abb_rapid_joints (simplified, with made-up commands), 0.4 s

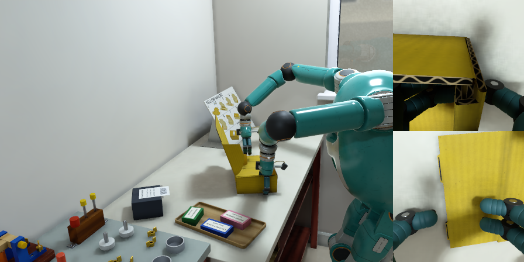R joints 93 69 -105 89 110 -54 -68, 492 -294 18, -3 17 -99, -14 98 17, 44, tips 0 -31 130, 12 30 131, -12 30 130. L joints 95 43 -98 110 75 -65 8, 405 76 1, 9 0 -100, -13 99 -1, 5, tips 0 14 127, 12 -8 127, -12 -8 129. Torso joints 466. Base. Camera 394 1382 693, 20 -93 -30, -98 -18 -7
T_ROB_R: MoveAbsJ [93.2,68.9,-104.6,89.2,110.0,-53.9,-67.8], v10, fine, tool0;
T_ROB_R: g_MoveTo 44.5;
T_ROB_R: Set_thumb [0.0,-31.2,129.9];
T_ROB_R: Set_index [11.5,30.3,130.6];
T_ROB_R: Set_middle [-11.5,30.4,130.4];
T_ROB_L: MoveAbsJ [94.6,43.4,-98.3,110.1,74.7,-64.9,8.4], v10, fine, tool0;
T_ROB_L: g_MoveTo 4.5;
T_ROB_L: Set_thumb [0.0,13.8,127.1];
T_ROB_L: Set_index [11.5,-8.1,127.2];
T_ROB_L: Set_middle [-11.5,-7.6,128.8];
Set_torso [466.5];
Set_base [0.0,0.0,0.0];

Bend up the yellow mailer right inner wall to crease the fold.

T_ROB_R: MoveAbsJ [91.8,67.6,-104.4,88.2,109.1,-52.5,-67.4], v50, fine, tool0;
T_ROB_R: g_MoveTo 44.8;
T_ROB_R: Set_thumb [0.0,-31.9,129.7];
T_ROB_R: Set_index [11.5,30.4,131.0];
T_ROB_R: Set_middle [-11.5,30.7,130.5];
T_ROB_L: MoveAbsJ [93.6,42.4,-99.1,109.4,73.6,-64.3,8.8], v40, fine, tool0;
T_ROB_L: g_MoveTo 0.0;
T_ROB_L: Set_thumb [0.0,-0.1,120.6];
T_ROB_L: Set_index [11.5,2.3,124.4];
T_ROB_L: Set_middle [-11.5,3.4,123.9];
Set_torso [465.4];
Set_base [0.0,0.1,0.0];
